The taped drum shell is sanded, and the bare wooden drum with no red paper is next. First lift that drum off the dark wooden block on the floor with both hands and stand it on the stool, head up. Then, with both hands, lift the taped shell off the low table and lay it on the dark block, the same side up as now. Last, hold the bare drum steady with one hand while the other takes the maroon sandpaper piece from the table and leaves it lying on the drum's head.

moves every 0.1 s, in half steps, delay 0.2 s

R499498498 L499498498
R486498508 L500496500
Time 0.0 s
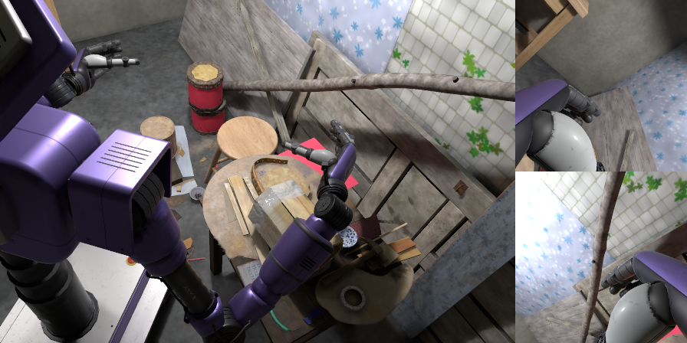C551 R566758496450521584586502551168t526482716i537682718m507683719r478684713l451681680e494807347 L388767607585507553553476419168t526518716i537318718m507317719r478316713l451319680e249808490

R466498522499498498500 L499498506503502503500
R443498541499498496500 L500500513502504506500
R426498555498498494500 L498500517502506506500
R414500562498498494500 L499500518503506507500
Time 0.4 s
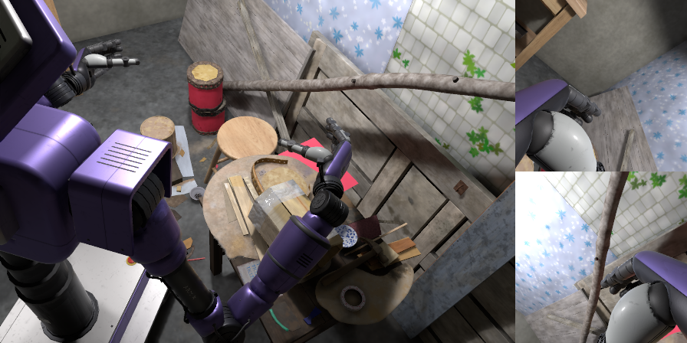C551 R559758501449523583586502552168t526481716i537682718m507683719r478684713l451681680e493808349 L388767608585509552552478418168t526518716i537318718m507317719r478316713l451319680e248807492

R412498563499496496500 L498500520502506509500
R412498563499496496500e490518552 L499498518502506509500e486476534
R414498562498496494500e490518557 L498498517502506509500e486474534
R411498562498494494500e492516560 L497500518502504509500e488476530
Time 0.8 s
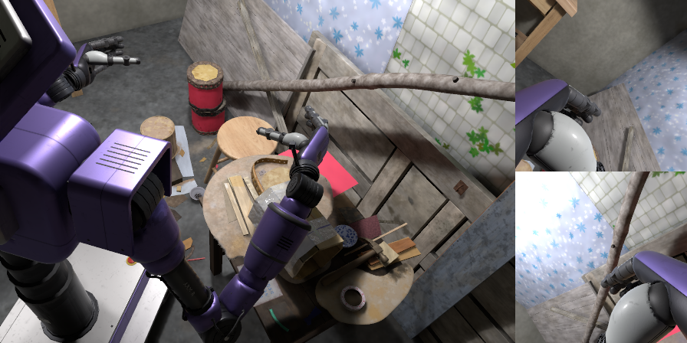C551 R540759516449526582585499553168t526481716i537682718m507683719r478684713l451681680e489811355 L388768613587512548549483415168t526518716i537318718m507317719r478316713l451319680e245803497

R412498563498494494500 L498498520505504509500
R412498563498496494500 L499500518505506509500
R412498563499496496500 L499500518502506509500
R412496563499494496500 L498500520502506509500
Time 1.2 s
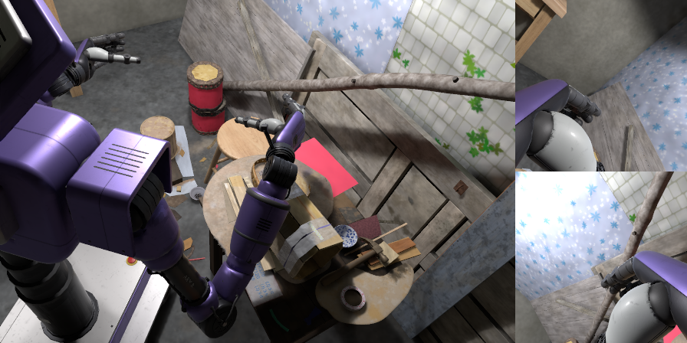C551 R523759528449530580584497555168t526481716i537682718m507683719r478684713l451681680e487814363 L388769616588516545547488413168t526518716i537318718m507317719r478316713l451319680e242800501

R412498563498494494500 L499500518502506509500
R413500565498494494500 L498500520503506507500
R412498566498494494500 L498498520505504509500e492474532
R415500566498494494500 L498498520503506510500e494470533
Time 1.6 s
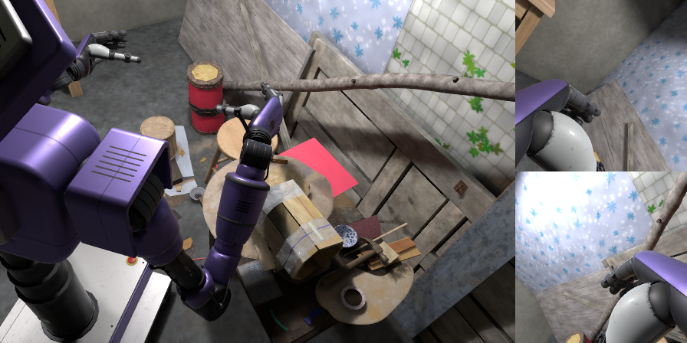C551 R502759544448534578582494557168t526481716i537682718m507683719r478684713l451681680e480818379 L389770622589521541543493410168t526518716i537318718m507317719r478316713l451319680e238794507

R415500566498494494500 L499498521503506510500e497470531
R414498569498494494500 L498500523503506510500
R416500571498496494500e504492572 L499500524503506510500
R420502573498496494500e511488568 L499500527503506510500
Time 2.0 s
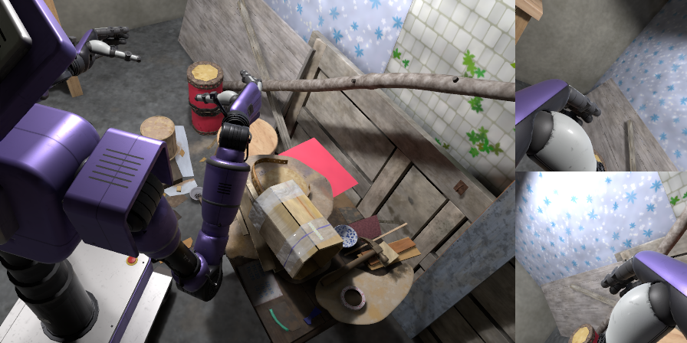C551 R486760558447538576580492560168t526481716i537682718m507683719r478684713l451681680e475819391 L389770626589525538540498408168t526518716i537318718m507317719r478316713l451319680e236789511

R423502573498494491500e520482569 L499498527504508512500
R421502577498492491500e525478572 L498498530503508513500
R426504577497494493500e504480582 L500500531504508515500
R430506579497494493500e514474581 L499502534505508516500
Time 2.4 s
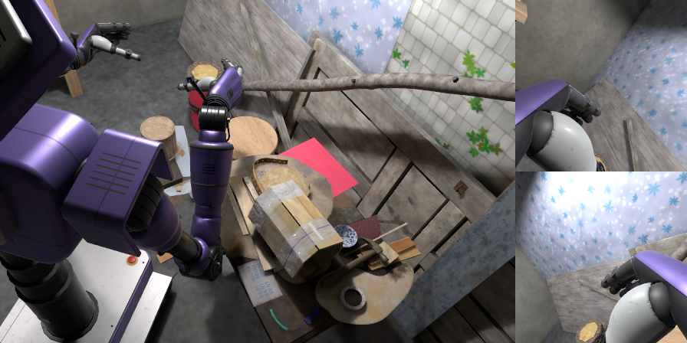C551 R468761574447543573578489562168t526481716i537682718m507683719r478684713l451681680e476817405 L389771632589531534534504406168t526518716i537318718m507317719r478316713l451319680e233783517

R431506584497494493500e525466582 L499500537505510516500
R445508588497494490500 L500498541507512518500
R456510595496492488500e509460591 L501500548506512521500
R462512600494490487500e539442592 L498500555508512522500
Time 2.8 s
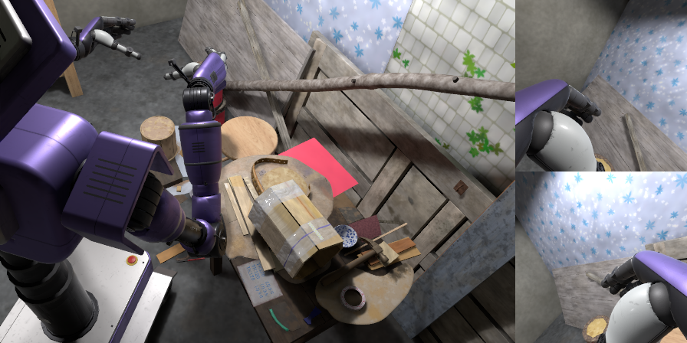C551 R453763593447549570574486566168t526481716i537682718m507683719r478684713l451681680e479812422 L390772640587540528525511404168t526519716i537318718m507317719r478316713l451319680e231773524

R475514603493492485500e539436592 L501500558509514524500
R479516602495492484500e513440592 L499500560509514527500
R472514599495492481500e493442593 L498498558509512527500
R467512599494492479500 L500496557510512525500
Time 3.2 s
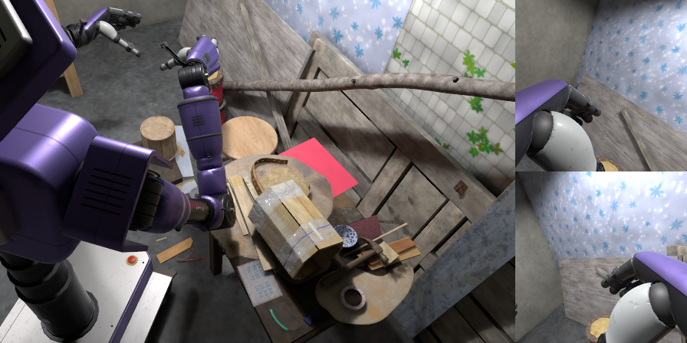C551 R445767615448559562567483572168t526481716i537682718m507683719r478684713l451681680e485800442 L391775652583552519510520403168t526519716i537318718m507317719r478316713l451319680e231758535

R467508599494492479500 L501498556510512525500
R462510600494494479500 L501498556510510525500e559406548
R458510598494494479500 L501498553510510525500
R461506585496494480500 L501496546509508524500
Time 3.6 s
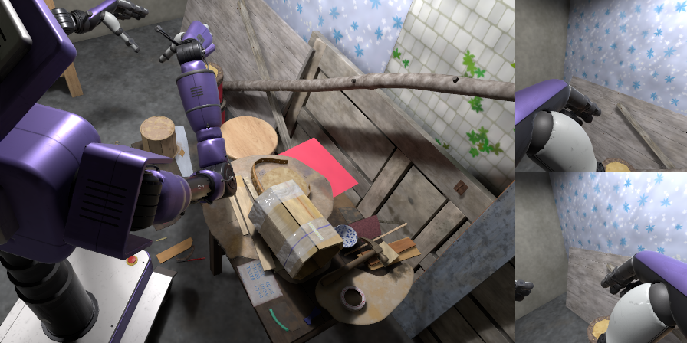C551 R436773640452572550554479581168t526481716i537682718m507683719r478684713l451681680e483781467 L392777666574566512491528404168t526519716i537318718m507317719r478316713l451319680e237731548

R468504569498498481500 L500496536506506521500
R474504560500500484500 L500496528507504518500
R471504557501500486500 L500492531508504517500e569474516
R471504557500498484500 L500494531508504517500e573496513
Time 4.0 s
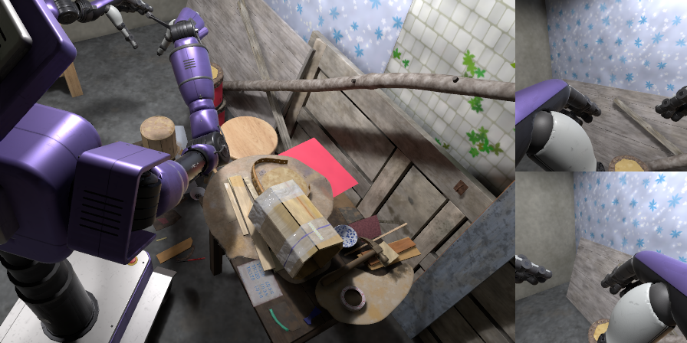C551 R430775655458580542545478587168t526481716i537682718m507683719r478684713l451681680e477768481 L392778673567574509480530407168t526519716i537318718m507317719r478316713l451319680e244715552

R470504555499498486500 L504494530507504515500e574512509
R472502554500498487500 L505494529507504512500
R471504549500498484500e443410551 L504500527507504512500
R472504545501500486500e448402547 L503504526507504512500
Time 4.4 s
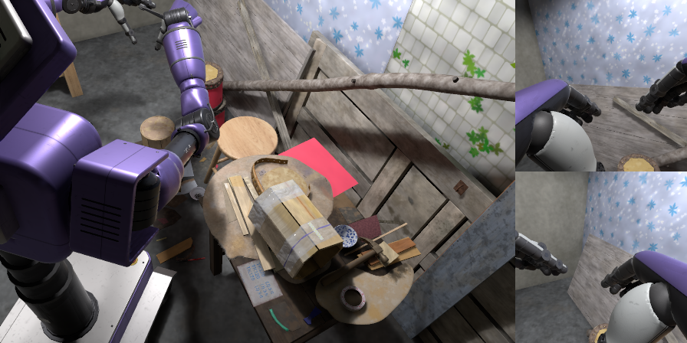C551 R422778670464586535536478591168t526481716i537682718m507683719r478684713l451681680e465749495 L392778682558581508470531410168t526519716i537318718m507317719r478316713l451319680e256711555

R490496526504504492500e460436530
hold
L501496494
R502500496504502499500
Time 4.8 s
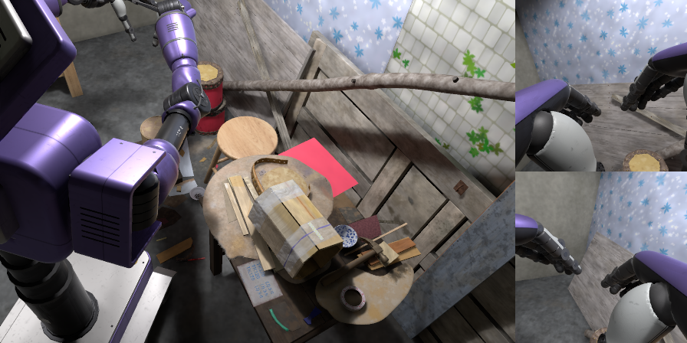C551 R419779676469589533534478591168t526481716i537682718m507683719r478684713l451681680e460737501 L392779686554584508465531412168t526519716i537318718m507317719r478316713l451319680e262714555

hold
R499498496
L499492493
R499494493 L499492493
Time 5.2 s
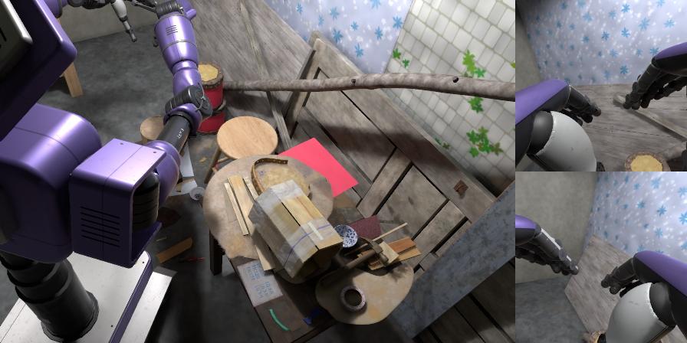C551 R419779677470589535534476591168t526481716i537682718m507683719r478684713l451681680e461738500 L392779686554583510466532412168t526519716i537318718m507317719r478316713l451319680e262713555

R499494493 L498490491
hold
hold
hold
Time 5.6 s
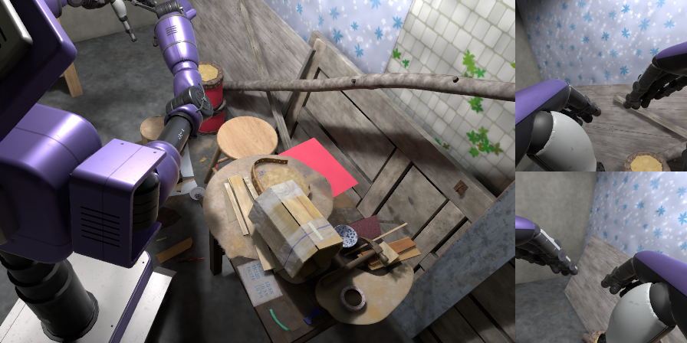C551 R420778676470589535535476591168t526481716i537682718m507683719r478684713l451681680e461739500 L392779686554583510466532412168t526519716i537318718m507317719r478316713l451319680e261713555

hold
hold
R499506496e469494510 L499502493e536558497
R499520496e463514509 L499518493e535590495
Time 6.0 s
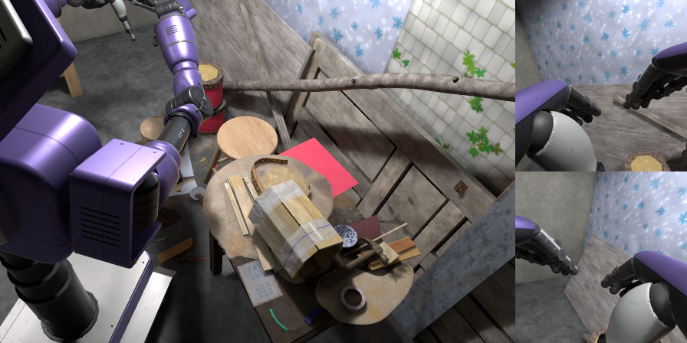C551 R420778676470589535534476591168t526481716i537682718m507683719r478684713l451681680e461738500 L392779686554583510466532412168t526519716i537318718m507317719r478316713l451319680e261713555

R498540494e463536512 L498542494e536606497
R497550497e465546510 L499552496e536612497
R497552497e466544512 L499554493e537610495
R497542497500500500500e469536512 L499542493500500497500e537592498
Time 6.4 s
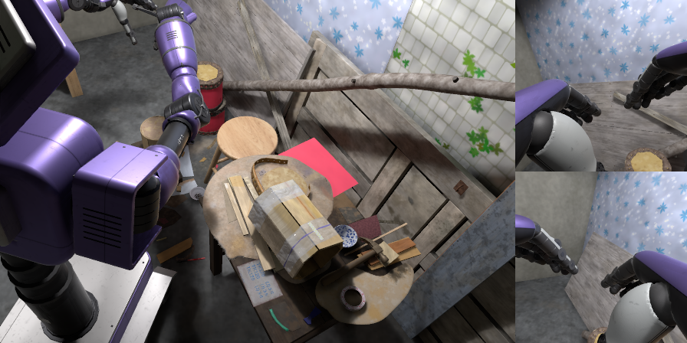C551 R420786676470589535534476591168t526481716i537682718m507683719r478684713l451681680e459749500 L392787686553584509466531411168t526519716i537318718m507317719r478316713l451319680e261730555

R497536497e474534513 L501536494e536580500
R499538496e479534515 L503536495e535576502
R497540497e480536514 L503538495500500500500e535574502
R499536498e481534515 L501536494e532570502
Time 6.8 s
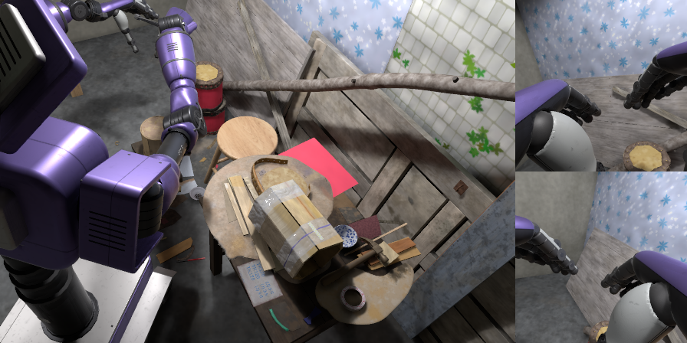C551 R419796676470589534534477591168t526481716i537682718m507683719r478684713l451681680e457762500 L392797686554584509466532411168t526519716i537318718m507317719r478316713l451319680e261747554

R499534498e481534515 L501534494e531570503
R499534498500500500500e483536514 L499536496e531570503
R497538497e483540514 L500538497e531570503
R499540498e484542513 L500538497e531570503
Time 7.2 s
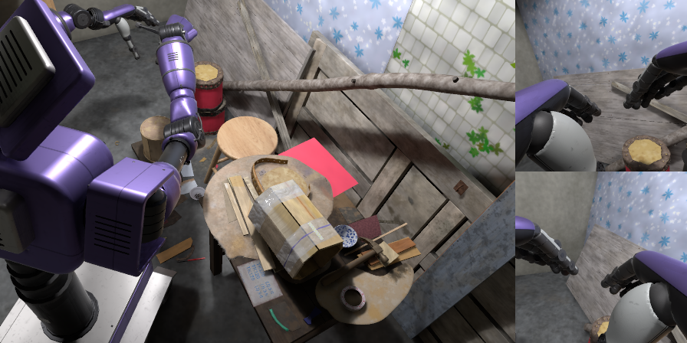C551 R419805676470589534535477591168t526481716i537682718m507683719r478684713l451681680e456774501 L392805686554584510467532411168t526519716i537318718m507317719r478316713l451319680e261761555

R500538497e484542513 L502538496e532572502
R500536497e484542513 L499536496e532572502
R499532498e483542514 L502534496e532572502
R499526498e484542515 L500526497e531570503
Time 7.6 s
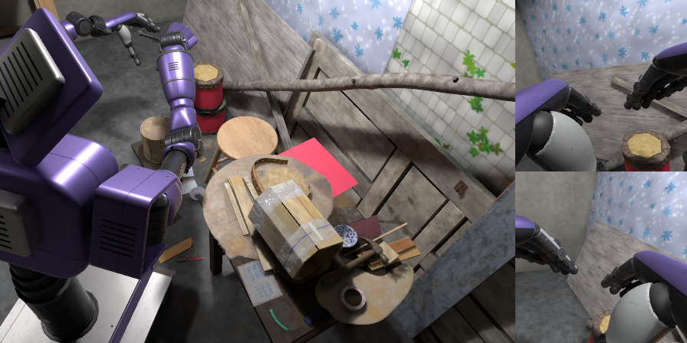C551 R419813676470589534535477591168t526481716i537682718m507683719r478684713l451681680e454784502 L392814686554584509466532411168t526519716i537318718m507317719r478316713l451319680e262773555

R499514498502500499500e483534514 L500514497502500499500e534562504
R499500498e482512512 L499498498e536540500
R499490498e485490510 L502486499e536514500
R499490498 Le531498500
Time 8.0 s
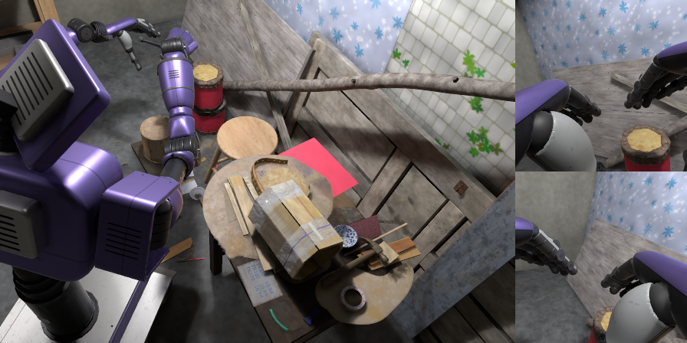C551 R420819676470589535535476591168t526481716i537682718m507683719r478684713l451681680e452798503 L391819686554583510467532411168t526519716i537318718m507317719r478316713l451319680e263791555

L502500496
hold
hold
Re508484507
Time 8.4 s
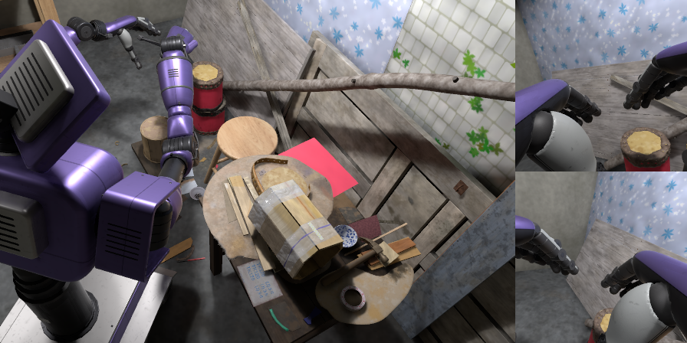C551 R420817676470589535534476591168t526481716i537682718m507683719r478684713l451681680e451797503 L392818686554584510467532411168t526519716i537318718m507317719r478316713l451319680e265790555

Re528476509
Re539470510
Re542468510
Re542464510
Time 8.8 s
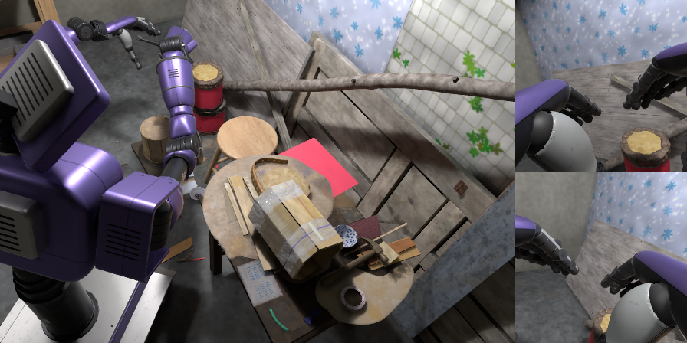C551 R419818676471589536535475590168t526481716i537682718m507683719r478684713l451681680e456796504 L392818686554583510467532411168t526519716i537318718m507317719r478316713l451319680e265790555

Re537462511
Re534460511
Re532458510
Re529458510
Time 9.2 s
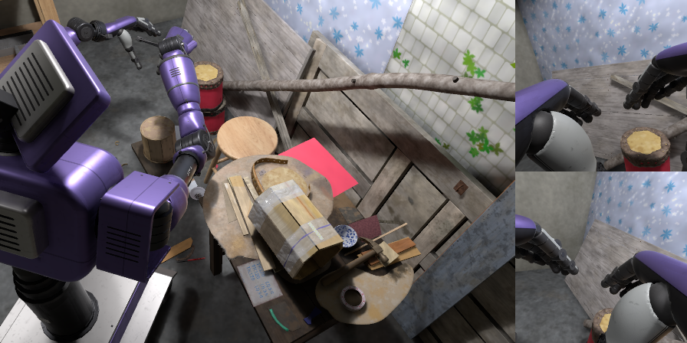C551 R419818676471589536535475590168t526481716i537682718m507683719r478684713l451681680e464792504 L392818686554583510467532411168t526519716i537318718m507317719r478316713l451319680e265791555

R502496496e524456511
Re522454511
Re517454512
Re513454513
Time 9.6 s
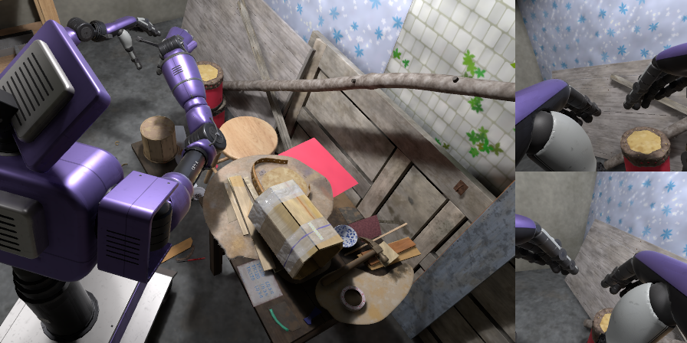C551 R419818676471589536535475590168t526481716i537682718m507683719r478684713l451681680e473785505 L392818686554583510467532411168t526519716i537318718m507317719r478316713l451319680e265791555

Re509454511
Re506454511
Re502454512
Re499454511
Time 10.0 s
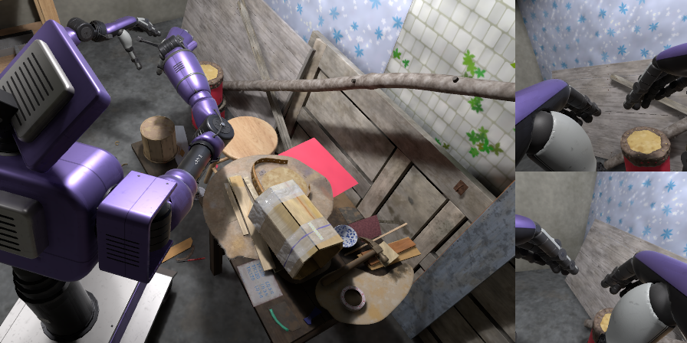C551 R419818676471589536535475590168t526481716i537682718m507683719r478684713l451681680e480776507 L392818686554583510467532411168t526519716i537318718m507317719r478316713l451319680e265791555

Re496454511
Re493454513
Re489456512
Re484458513
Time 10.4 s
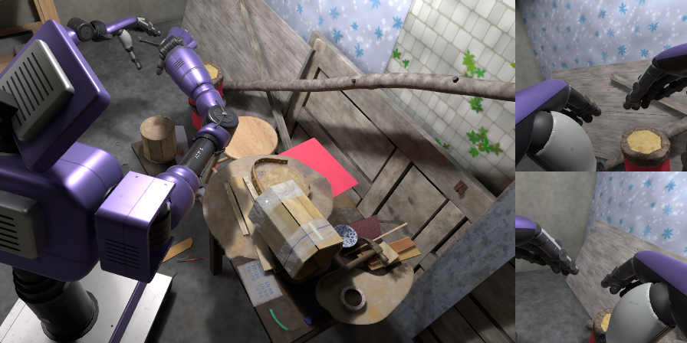C551 R419818676470588536535475590168t526481716i537682718m507683719r478684713l451681680e486763508 L392818686554583510467532411168t526519716i537318718m507317719r478316713l451319680e265791555

Re482458512
Re479460512
Re474462513
Re472464513
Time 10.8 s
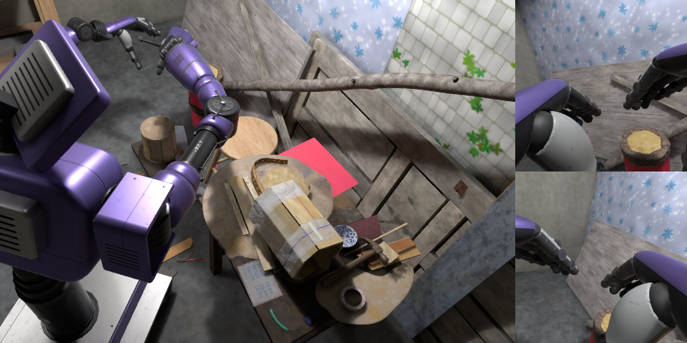C551 R419818676470588536535475590168t526481716i537682718m507683719r478684713l451681680e487752509 L392818686554583510467532411168t526519716i537318718m507317719r478316713l451319680e265791555

Re469464512
Re466464512
Re463472515
Re463474512
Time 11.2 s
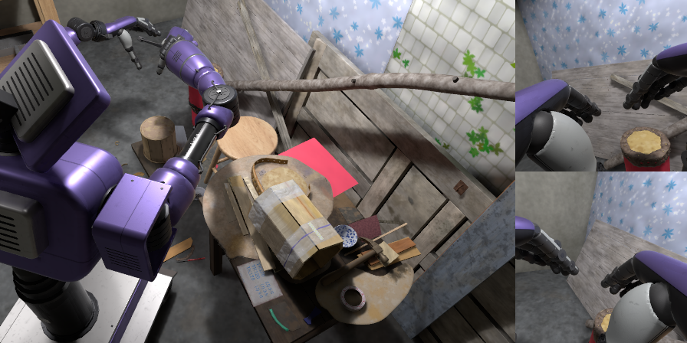C551 R419818676469588536535475591168t526481716i537682718m507683719r478684713l451681680e487743510 L392818686554583510467532411168t526519716i537318718m507317719r478316713l451319680e265791555

R501498494e460474511
Re462488513
hold
hold
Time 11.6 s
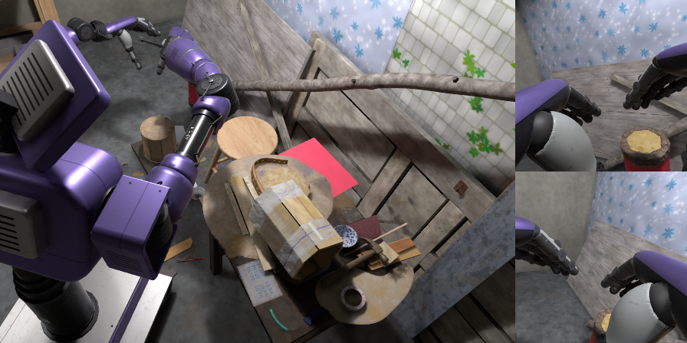C551 R419818676469588535534476591168t526481716i537682718m507683719r478684713l451681680e484733511 L392818686554583510467532411168t526519716i537318718m507317719r478316713l451319680e265791555

hold
hold
hold
R499522486 L496522488
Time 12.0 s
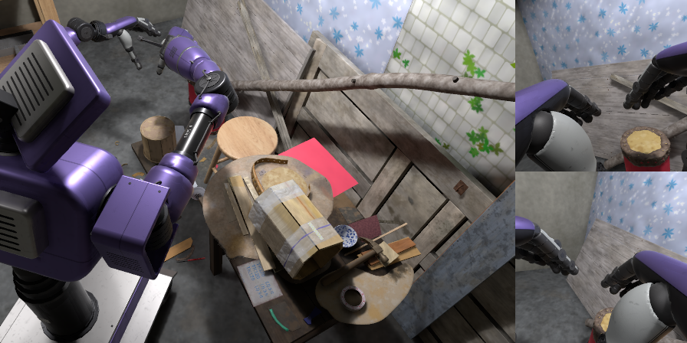C551 R419818676470589535535476591168t526481716i537682718m507683719r478684713l451681680e483731511 L392818686554583510467532411168t526519716i537318718m507317719r478316713l451319680e265791555

R495550478e488548507 L494550479
R492582471e491560505 L491580473
R491594466e495572504 L490592469
R490598462e496580501 L488596463
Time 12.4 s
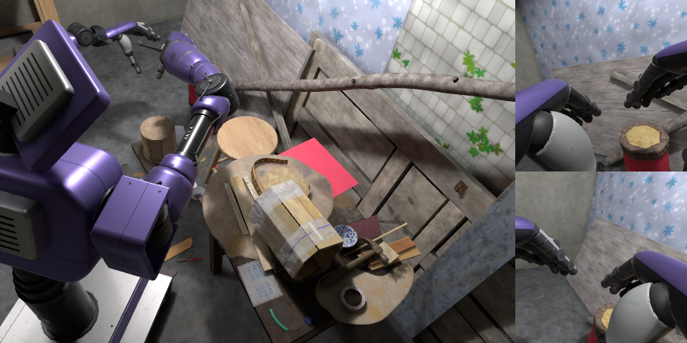C551 R419825674471589535535476591168t526481716i537683718m507683719r478684713l451681680e483733511 L391825684554584511467532411168t526519716i537317718m507317719r478316713l451319680e263794553

R491600461e493580498 L488596463500502500500
R491602461e489582499 L490598465
R491602461e485584497 L490598465
R490604462e482586497 L488600463
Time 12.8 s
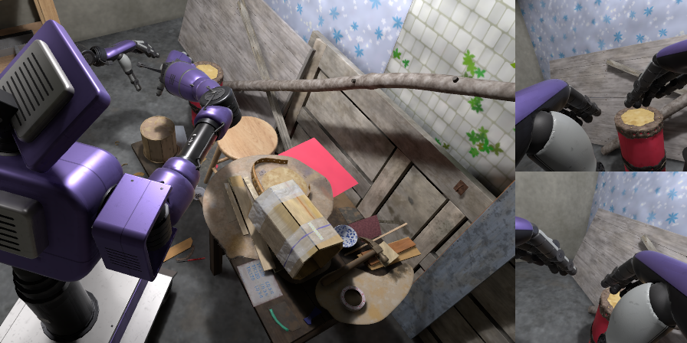C551 R417849666471589536535475590168t526481716i537683718m507683719r478684713l451681680e487748509 L388849676554583511467534412168t526519716i537317718m507317719r478316713l451319680e258808544

R490602462e481586495 L487598464
R491600461e478588492 L488598463
R491598463e476588489 L491596463
R491598463e470586488 L491596463
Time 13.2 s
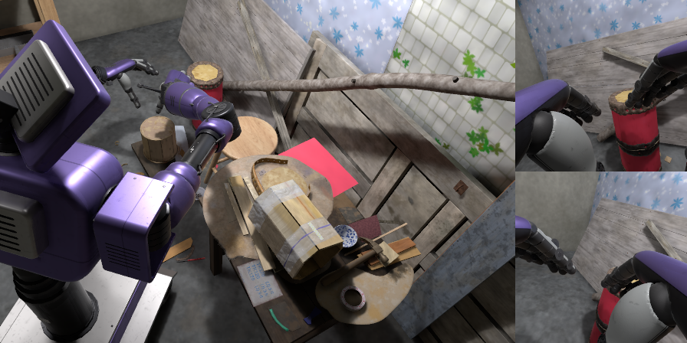C551 R415871658471589535534476591168t526481716i537682718m507683719r478684713l451681680e487764507 L385872668554583511466533412168t526519716i537317718m507317719r478316713l451319680e255818537

R491598463e469584487 L488596463
R490580469e469576487 L490578469
R493558475e470560488 L493556475
R497528487e472538494 L497524487
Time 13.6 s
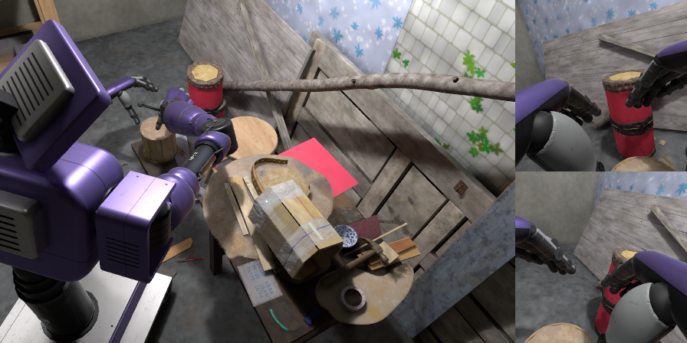C551 R413890652470589535534476591168t526481716i537682718m507683719r478684713l451681680e486775505 L383891662554583510466533412168t526519716i537317718m507317719r478316713l451319680e255823532

Re476520502 L498506494
hold
L501498494
hold
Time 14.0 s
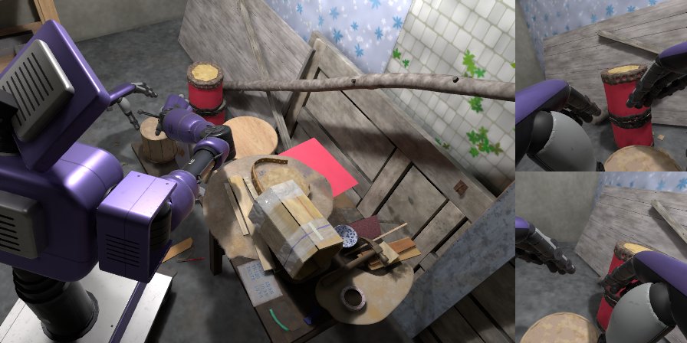C551 R412896650470589535535476591168t526481716i537682718m507683719r478684713l451681680e484782503 L383896660554583510466533412168t526519716i537317718m507317719r478316713l451319680e255826530

R500498497
R500500497
L502498496
R500500497
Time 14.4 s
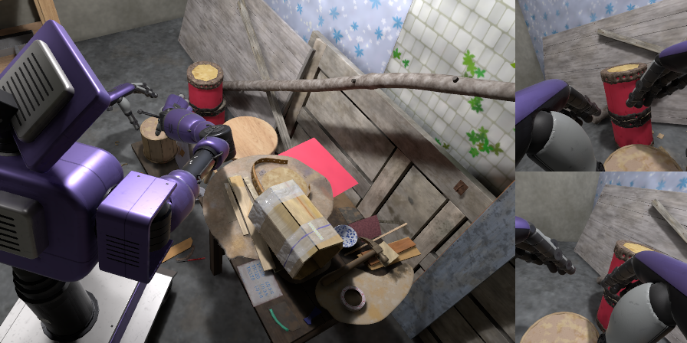C551 R412896650470589535535476591168t526481716i537682718m507683719r478684713l451681680e484782503 L383896660554583510466533412168t526519716i537317718m507317719r478316713l451319680e255826530

hold
hold
hold
R501522489 L496520488
R502546480e471546490 L489544480
